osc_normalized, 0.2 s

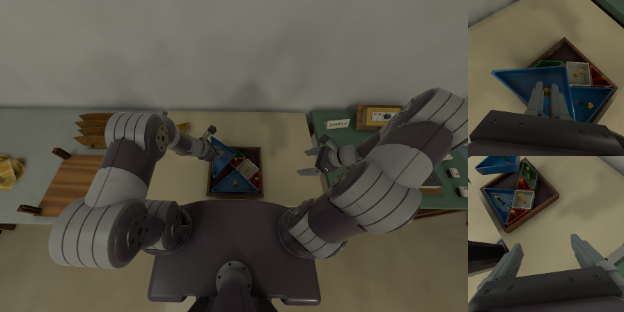R 342 -292 172, 25 51 -82, 89 -45 0, 94. L 405 76 137, 36 -46 -81, -79 -61 0, 15. Base. Camera 7 0 832, 48 1 -88, 2 -100 0

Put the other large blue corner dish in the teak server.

[0.000, 0.000, 0.000, 0.000, 0.000, 0.000, -1.00, -0.158, 0.015, -0.100, 0.000, -0.008, -0.140, 1.00, 0.000, 0.000, 0.000]
